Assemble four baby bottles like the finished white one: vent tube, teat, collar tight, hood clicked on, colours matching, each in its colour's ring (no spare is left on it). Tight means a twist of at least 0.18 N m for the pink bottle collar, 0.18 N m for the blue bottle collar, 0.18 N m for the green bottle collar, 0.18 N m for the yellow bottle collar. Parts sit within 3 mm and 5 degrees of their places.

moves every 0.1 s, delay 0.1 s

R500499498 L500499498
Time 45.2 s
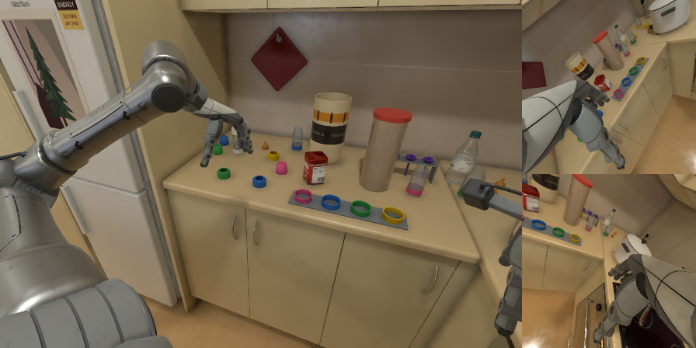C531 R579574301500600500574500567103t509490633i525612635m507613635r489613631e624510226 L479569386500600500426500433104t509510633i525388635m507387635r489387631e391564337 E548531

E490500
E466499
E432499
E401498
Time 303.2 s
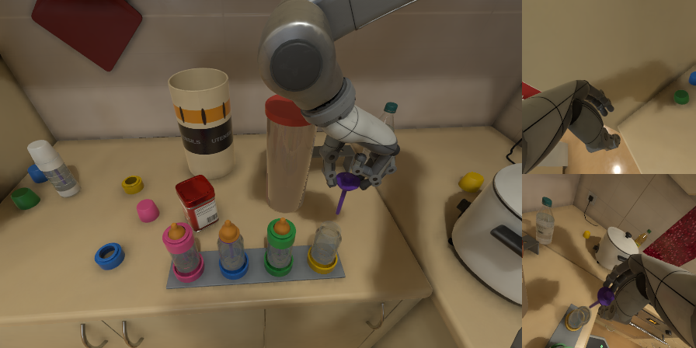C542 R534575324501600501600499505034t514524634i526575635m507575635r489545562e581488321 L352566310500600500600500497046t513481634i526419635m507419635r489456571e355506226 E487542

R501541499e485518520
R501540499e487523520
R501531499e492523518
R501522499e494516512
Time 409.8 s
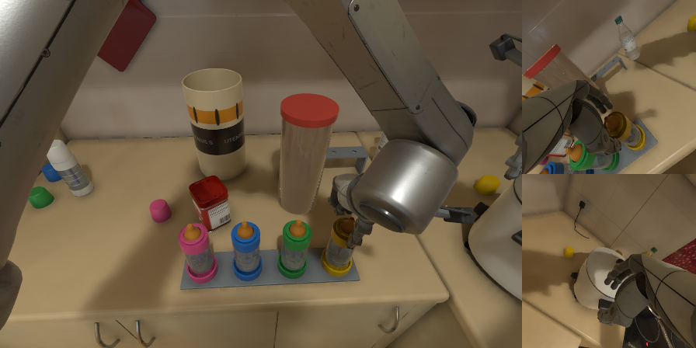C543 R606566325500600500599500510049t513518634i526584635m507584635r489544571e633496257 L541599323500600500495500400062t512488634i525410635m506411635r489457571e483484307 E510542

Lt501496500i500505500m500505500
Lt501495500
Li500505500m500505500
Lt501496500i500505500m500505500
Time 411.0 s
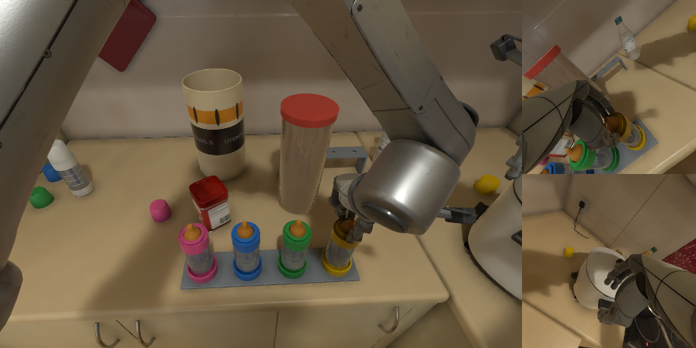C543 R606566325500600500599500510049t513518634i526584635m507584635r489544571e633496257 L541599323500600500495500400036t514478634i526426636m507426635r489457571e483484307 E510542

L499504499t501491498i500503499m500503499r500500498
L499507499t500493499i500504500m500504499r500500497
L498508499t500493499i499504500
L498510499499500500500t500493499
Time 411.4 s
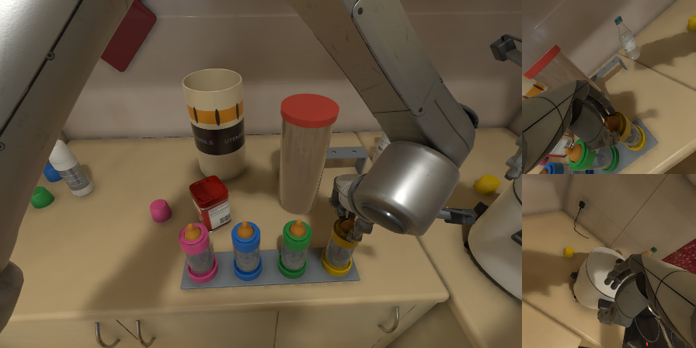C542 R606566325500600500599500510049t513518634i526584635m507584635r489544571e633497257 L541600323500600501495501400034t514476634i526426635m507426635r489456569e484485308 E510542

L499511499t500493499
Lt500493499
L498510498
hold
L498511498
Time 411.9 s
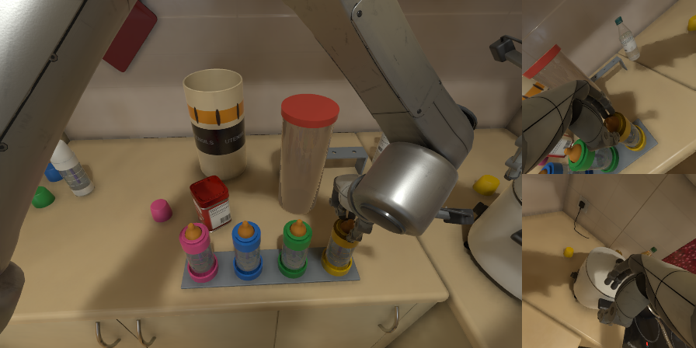C542 R607567325500600500599500510049t513518634i526584635m507584635r489544571e633497258 L542600323501600501495501400034t514476634i526426635m507426635r489457568e484485308 E510542

L498514498499503501500
L498517498499506501500
L498517498498511501500
L498517498498517501500
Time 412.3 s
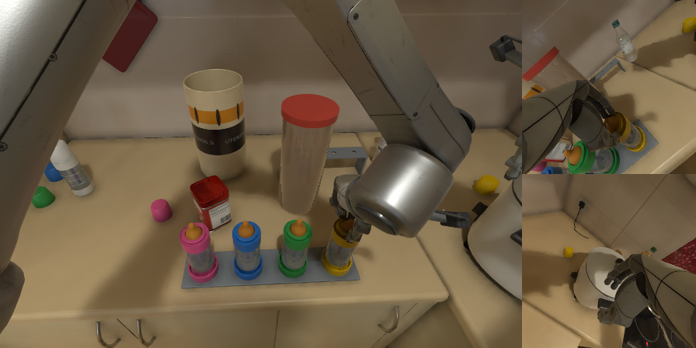C542 R607566326500600500599500510049t513518634i526584635m507584635r489544571e633497258 L542600324501600502486502401035t514477634i525426635m507426634r489457568e483485309 E510542

L498517498498521501500e492507510
L498516497497523502500e490507511
L498516497497523502500e489508513
L498517497497522501500e490509514
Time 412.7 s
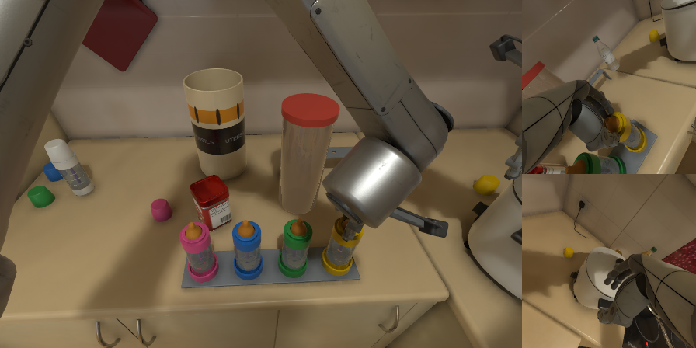C542 R607566326500600500599500510049t513518634i526584635m507584635r489544571e634497258 L542600324501600502456503410035t514478634i525426635m507426634r489457568e477483311 E510542

L498517497497518502500e493510513
L498516497498514502500
L498516497498509502500
hold
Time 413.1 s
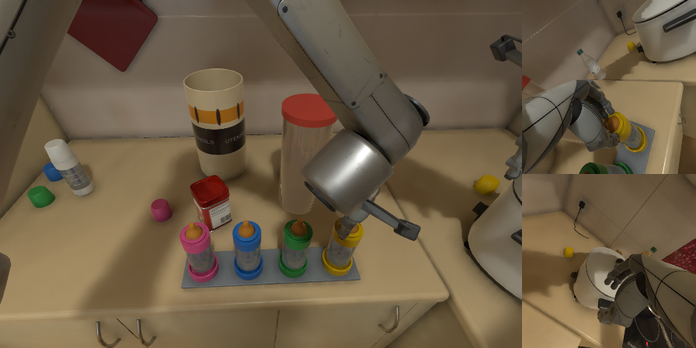C542 R607566326500600500599500510049t513518634i526584635m507584635r489544571e634497258 L542600324502600502440503420036t514478634i524426635m507427634r489457568e473483313 E510542

hold
hold
hold
L497516497
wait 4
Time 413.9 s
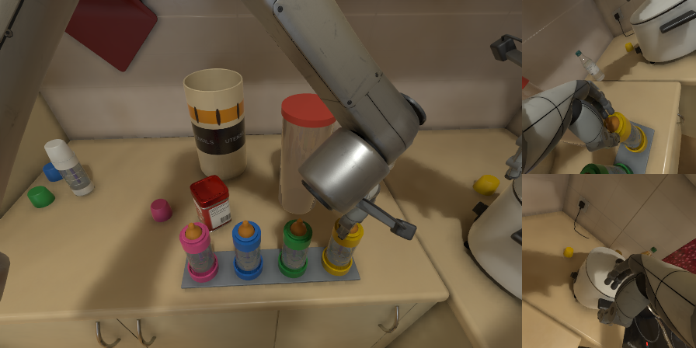C542 R607566326500600500599500510049t513518634i526584635m507584635r489544571e634497258 L542600324502600502439503421036t514478634i525426635m507427634r489457568e472483313 E510542

hold
hold
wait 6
L497508497t501492499i500503500
L497500497t500497500i500501500m500501500
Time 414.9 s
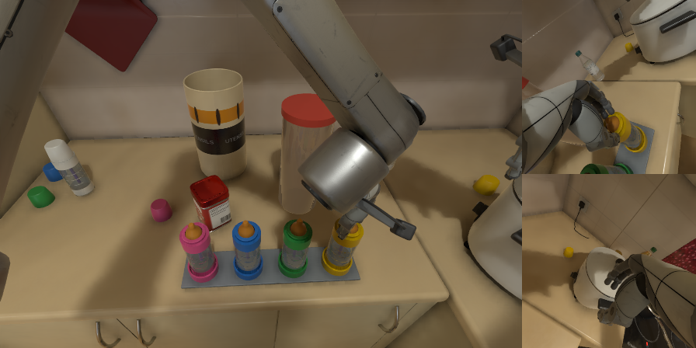C542 R607566325500600500599500510049t513518634i526584635m507584635r489544571e633497257 L542600324501600502439502421035t514477634i525425635m507426635r489457568e472483313 E510542

L498499498t500501500i500501500m500501500
Lt500502500i499500500m500499500
L498499497t500502500i500499500
L498497498t500502500i500498500m500498500
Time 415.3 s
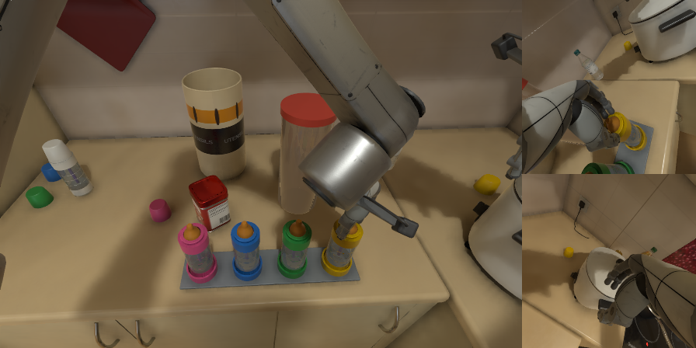C543 R606566325500600500599500510049t513518634i526584635m507584635r489544571e633496257 L541599323500600500439500421038t514479634i525425635m507425635r489457568e471482311 E510542

L499490499t500503500i500497500m500497500
L499483499t500501500i500498500m500498500
L498477499500499500500t499503500i500495500m500494500r500500501
L495473499t499506500i501491500m500491500r500500502e485486490
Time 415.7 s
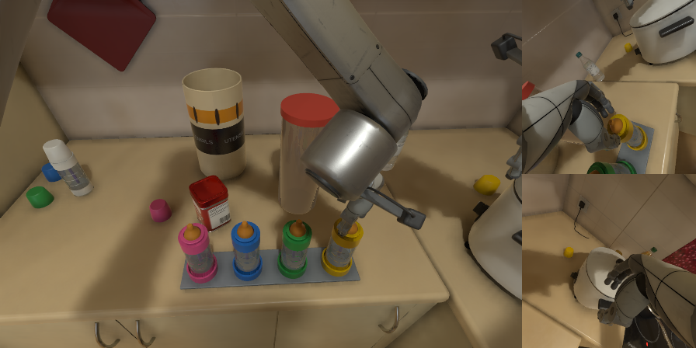C543 R606566325500600500599500510049t513518634i526584635m507584635r489544571e633496256 L541592322500600500439500421043t513481634i525422635m507422635r489457568e467478309 E510542

L486472499500498500500t499509500i501488500m500488500r500500503e477485490
L475474500500497500500t499509500i500489501m500489501e468485492
L463477501499496500500t499505500e460486493
L454480501499495500500i500497500
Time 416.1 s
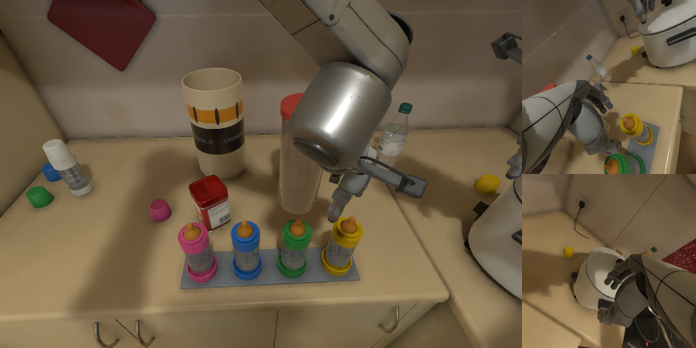C543 R606566325500600500599500510049t513518634i526584635m507584635r489544571e633496257 L531581323500600500443500418066t512491634i525408636m507408636r489457571e453470304 E510542

L449484502500494500500m500499500
L447488503500493500500
L447492505500492501500e453498491
L447497506500491501500e457500490
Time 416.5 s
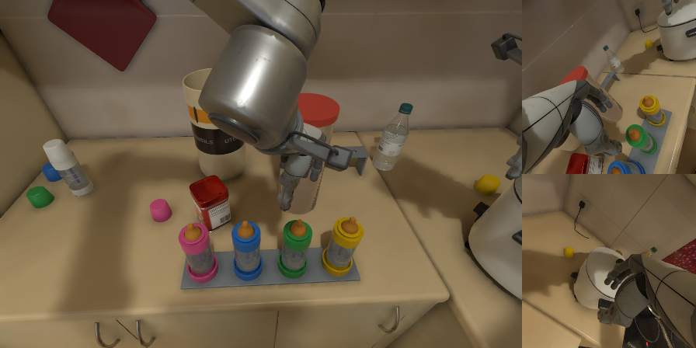C543 R607566325500600500599500510049t513518634i526584635m507584635r489544571e634496257 L510575325501600500451501413068t512491634i526408635m507407636r489457571e431468299 E510542

L447501507500490501500e456505493
L448504508500488501500e451516500
L448509511500486501500
L449512513500484501500e459522503
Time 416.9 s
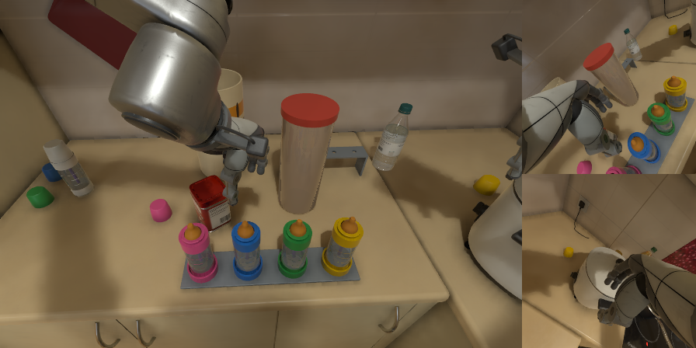C543 R607566325500600500599500510049t513518634i526584635m507584635r489544571e634497257 L487577329501600500467501405068t512491634i526407635m507407636r489457571e410473297 E510542

L451515514500483501500e463525506
L453519515500482501500e470523507
L455522517500480501500e475526510
L458524519500479501500e479528512
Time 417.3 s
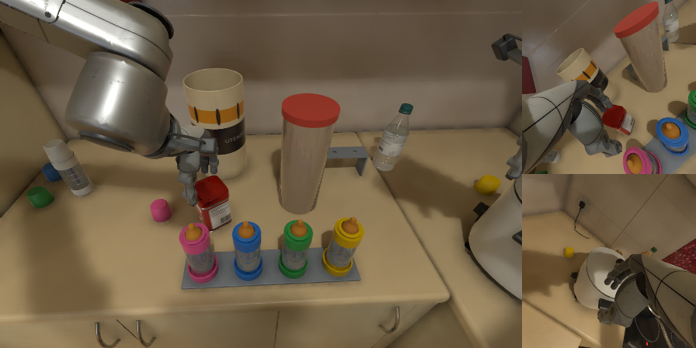C543 R607566325500600500599500510049t513518634i526584635m507584635r489544571e634497257 L467585336501600500494500400068t512491634i526407635m507407636r489457571e394484299 E510542

L460526521500478502500e483530515
L461528522500477502500e490527517
L463529522501477501500e495522516
L464529523501477501500e493526517
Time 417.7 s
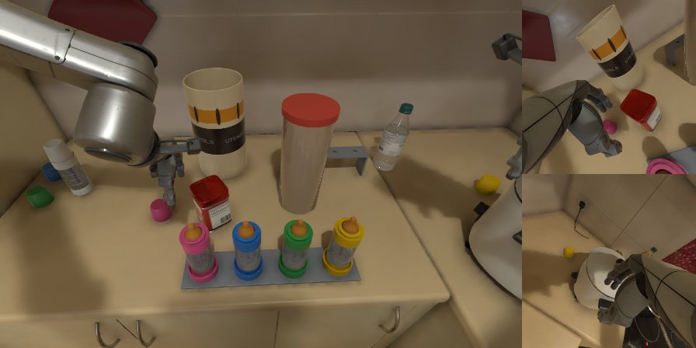C543 R607566325500600500599500510049t513518634i526584635m507584635r489544571e634497256 L450597345501600499527499404068t512491634i526407635m507407636r489457571e388495304 E510542

L465529524501477501500e494527517
L466529523501478501500e500522516
L471527520501481501500e503517515
L477524515501485501500e504515514
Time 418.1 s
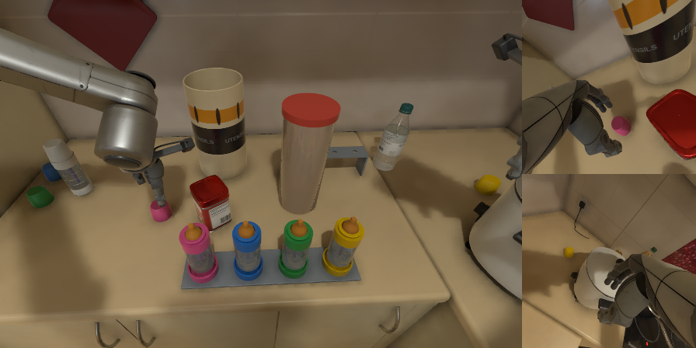C543 R607566325500600500599500510049t513518634i526584635m507584635r489544571e634496256 L436609355500600499556499417068t512491634i526407635m507407636r489457571e386505310 E510542

L485519509501490501500e506512513
L491515505501494500500e505509510
L496510502
L499506499
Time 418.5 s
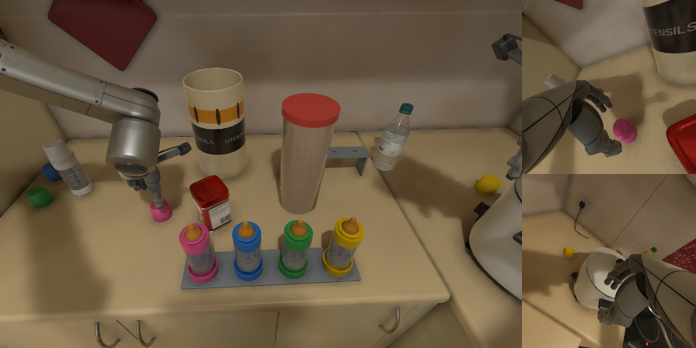C543 R607566325500600500599500510049t513518634i526584635m507584635r489544571e634496256 L431616358500600500565499424068t512491634i526407635m507407636r489457571e387509313 E510542

L500502499
hold
L500500499
hold
hold
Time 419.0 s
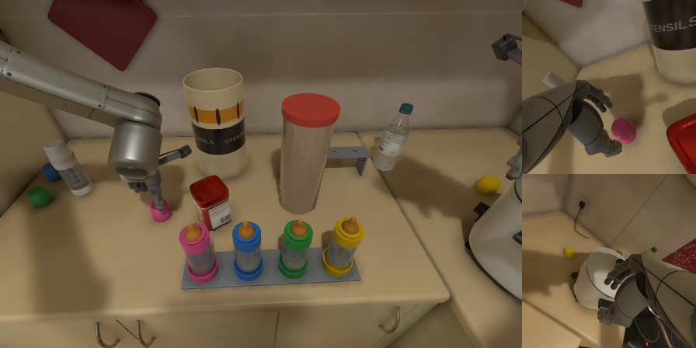C543 R607566325500600500599500510049t513518634i526584635m507584635r489544571e634497256 L431617358500600500565500424068t512491634i526407635m507407636r489457571e388510314 E510542

hold
hold
hold
L501499499
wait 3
L500506499
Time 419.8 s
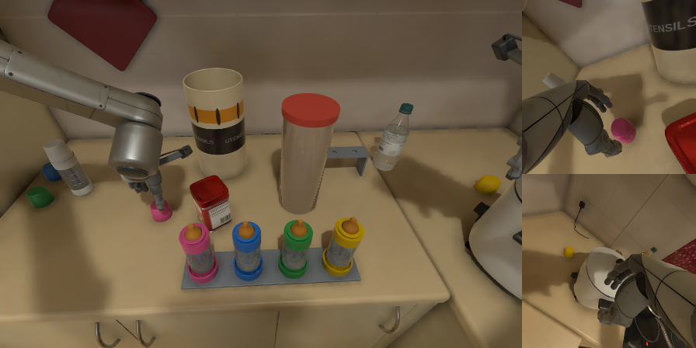C543 R607566325500600500599500510049t513518634i526584635m507584635r489544571e634497256 L432617358500600500565500424068t512491634i526407635m507407636r489457571e388509314 E510542

L500514499
L500518500
L500519500
L500518499
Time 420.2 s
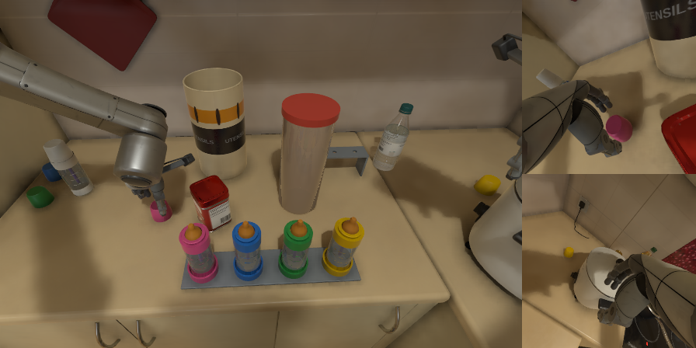C543 R607566325500600500599500510049t513518634i526584635m507584635r489544571e634497256 L432625358500600500565500424068t512491634i526407635m507407636r489457571e390514318 E510542

L500516499t500498500i500502500m500502500
L500511499t501495500i500505500m500505500
L500507498i500505500m500505500
Lt501496500i500505500m500505500
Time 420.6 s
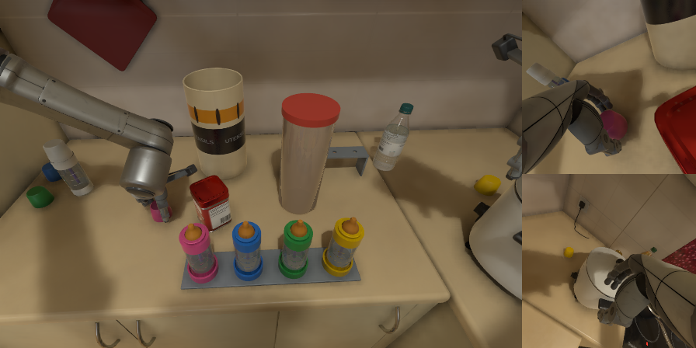C543 R607566325500600500599500510049t513518634i526584635m507584635r489544571e634496256 L432630358500600500565500424060t512488634i526412635m507411636r489457571e391517321 E510542

L499500499t501496500i500505500m500505500
L499499499500500501500t501496500i500505500m500505500
Lt501496500i500505500m500506500
Lt501496500i500505500m500506500
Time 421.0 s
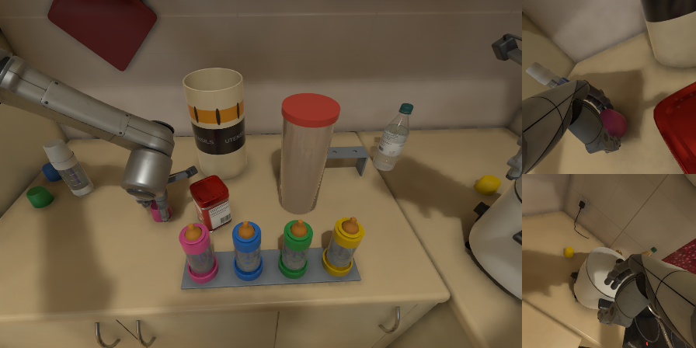C543 R607566325500600500599500510049t513518634i526584635m507584635r489544571e634496256 L432630358499600500565500424049t513483634i526417635m507418636r489457571e392518321 E510542

Lt501496500i500505500m500506500
Lt501496500i500505500m500506500
Lt500499500i500501500m500501499
Lt501491499i500503499m500504498r500500499
Lt501483497i499506498m500507497r500500497
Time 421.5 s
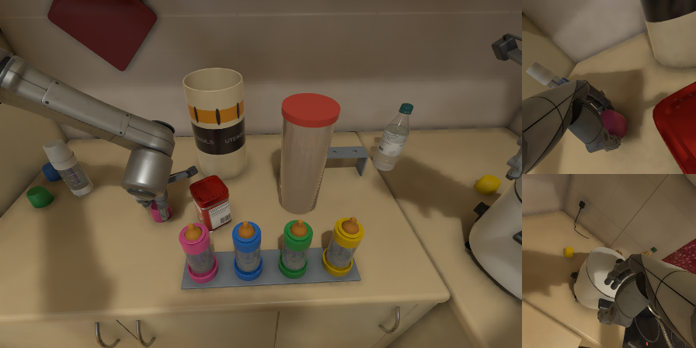C543 R607566325500600500599500510049t513518634i526584635m507584635r489544571e634497256 L432630358499600500565500424045t513482634i526421636m507422636r489457571e392518321 E510542

Lt502477495i499510498m500511497
Lt502478495r500500497
L500498499t502478496i499511498m500512497r500500497
L500492499500499500500t501479496r500500497
